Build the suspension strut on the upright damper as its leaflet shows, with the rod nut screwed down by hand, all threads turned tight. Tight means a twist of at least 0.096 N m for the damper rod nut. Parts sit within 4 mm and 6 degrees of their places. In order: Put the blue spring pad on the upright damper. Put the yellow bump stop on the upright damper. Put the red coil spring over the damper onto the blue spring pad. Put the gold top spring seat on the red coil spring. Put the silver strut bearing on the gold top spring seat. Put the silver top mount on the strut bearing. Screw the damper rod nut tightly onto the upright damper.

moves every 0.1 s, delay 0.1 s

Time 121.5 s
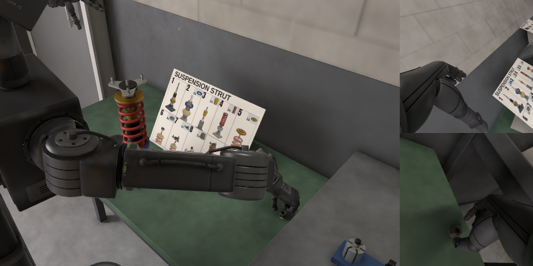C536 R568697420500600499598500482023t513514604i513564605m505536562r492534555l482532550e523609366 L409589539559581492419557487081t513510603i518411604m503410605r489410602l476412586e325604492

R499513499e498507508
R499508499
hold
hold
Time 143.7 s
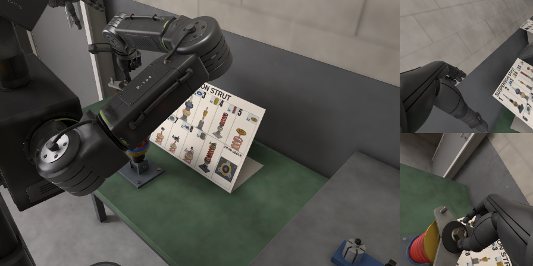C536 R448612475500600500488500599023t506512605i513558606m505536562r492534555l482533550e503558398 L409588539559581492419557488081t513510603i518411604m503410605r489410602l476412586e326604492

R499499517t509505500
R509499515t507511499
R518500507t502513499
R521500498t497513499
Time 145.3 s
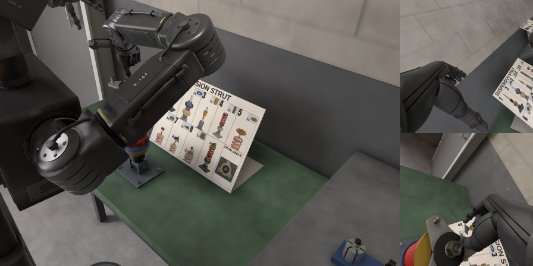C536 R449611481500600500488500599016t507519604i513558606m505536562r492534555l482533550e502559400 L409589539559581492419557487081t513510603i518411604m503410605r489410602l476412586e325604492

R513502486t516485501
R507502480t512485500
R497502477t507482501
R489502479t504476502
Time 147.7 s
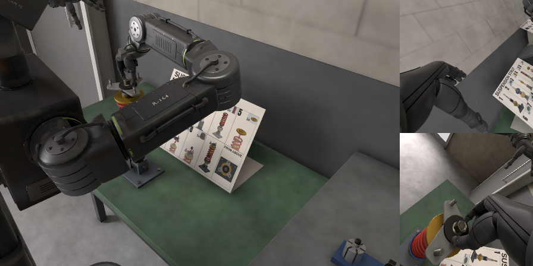C536 R450612472500600500427500569016t513519605i513558606m505536562r492534555l482533550e511575397 L409589539558581491419557487081t513510603i518411604m503410605r489410602l476412586e325604492

hold
hold
hold
R500500499
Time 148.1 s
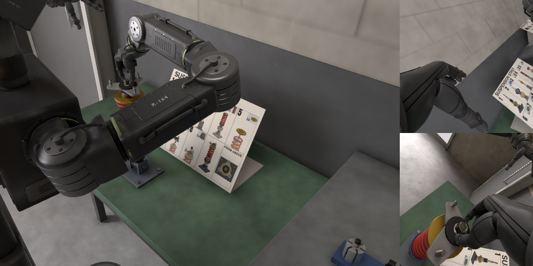C536 R450612472500600500427500568014t513521605i513558606m505536562r492534555l482533550e511575397 L409589539559581492419557487081t513510603i518411604m503410605r489410602l476412586e325604492

R500500499
hold
hold
hold
R500499499500512500500
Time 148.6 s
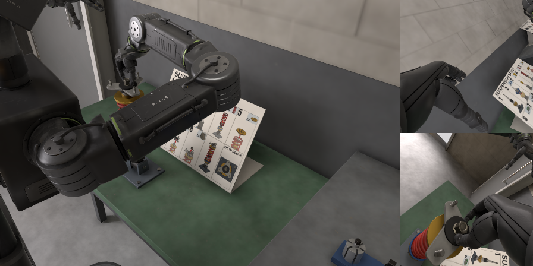C536 R450612472500600500427500568014t513521605i513558606m505536562r492534555l482533550e511575397 L409589539559581492419557487081t513510603i518411604m503410605r489410602l476412586e325604492

R499499499500525500500e495474493
R499499499500534500500
R499499498500535500500
R499499499501525500500
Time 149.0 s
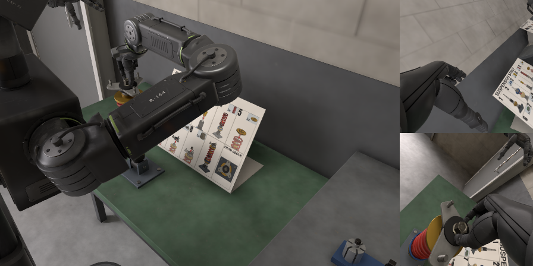C536 R450613473500600500448500586014t513521605i513558606m505536562r492534555l482533550e510566395 L409589539559581492419557487081t513510603i518411604m503410605r489410602l476412586e325604492

R500499499501514500500
hold
hold
hold
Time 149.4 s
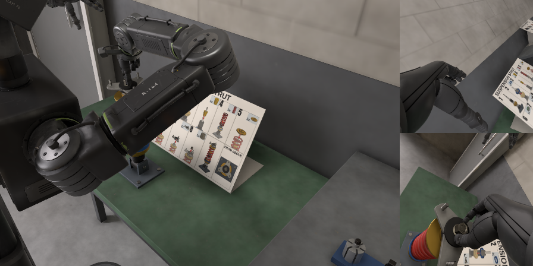C536 R450612473500600500464500593014t513521605i513558606m505536562r492534555l482533550e508563394 L409589539559581492419557487081t513510603i518411604m503410605r489410602l476412586e326604492

hold
hold
hold
R499499498
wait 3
Rt500503500i500495500
Rt500505500i500493500
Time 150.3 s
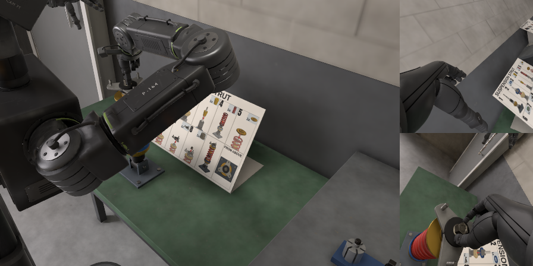C536 R450612472500600500464500593014t513521605i513558606m505536562r492534555l482533550e508562394 L409589539559581492419557487081t513510603i518411604m503410605r489410602l476412586e325604492

Rt500505500i500493500
Rt500500499i501492500
Rt500502499i501495499
Rt501517495i503483494m500500499r500500499l500500499
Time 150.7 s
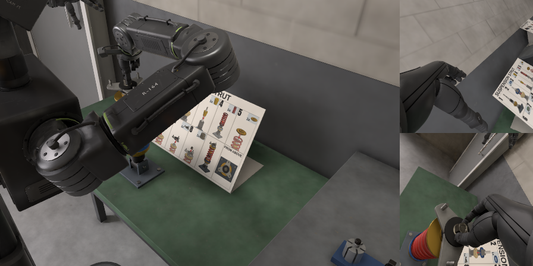C536 R450612472500600500464500593009t513522605i513552607m505536562r492534555l482533550e508562394 L409589539559581492419557487081t513510603i518411604m503410605r489410602l476412586e325604492

Rt504531488i506472485m500500497r500500497l500500498
Rt505540479i508464476
Rm500500497l501500498
Rt505539479m500500497r500500498l501500498
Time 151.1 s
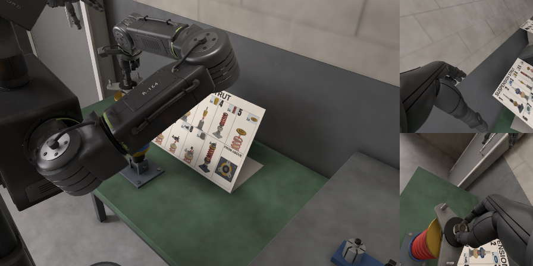C536 R450612472500600500464500593006t513525604i513549606m505537559r492534553l483533548e508563394 L409589539559581492419557487081t513510603i518411604m503410605r489410602l476412586e325604492

Rr500500498
Rm500500497r500500498l500500498
R499499498500501500500
R499499498500510500500m500500497r500500498l500500498
R499500498500519500500
R499499498500526500500e484477503
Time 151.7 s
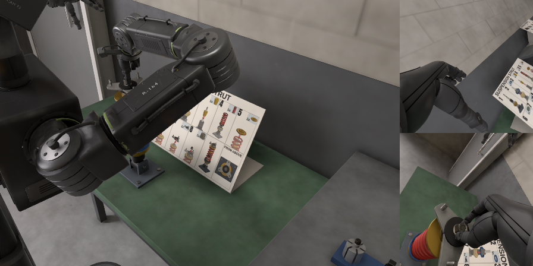C536 R450612472500600500469500595006t512525604i513550606m506537555r492534550l482533545e507560394 L409589539559581492419557487081t513510603i518411604m503410605r489410602l476412586e325604492

R500499498500529500500i508464476m500501498r500501498l500501499
R500499498500530500500
R500499499500530500500
R501499498500530500500t513538480r499501499l500501499
